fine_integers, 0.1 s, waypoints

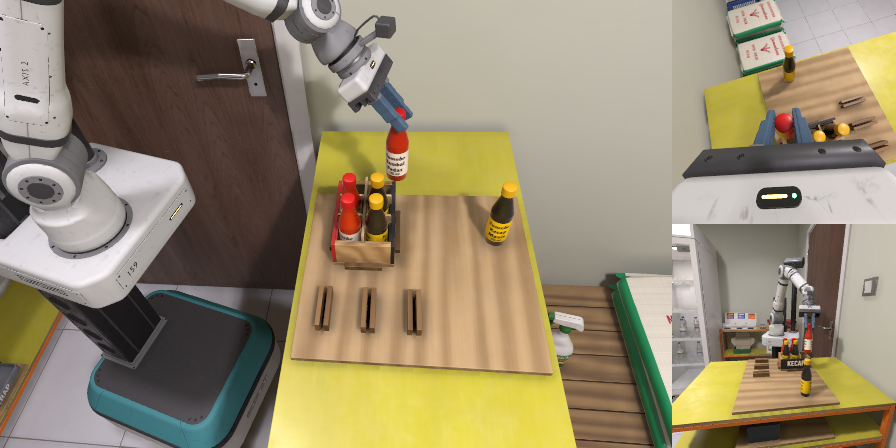R 622 269 1093, 65 2 -76, 4 -100 1, 23. Base. Camera 780 -364 1600, -28 58 -77, 93 35 -7
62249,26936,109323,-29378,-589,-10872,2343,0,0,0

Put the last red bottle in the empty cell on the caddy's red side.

59610,26042,110617,-29236,-1392,-10674,0,-8,0,0
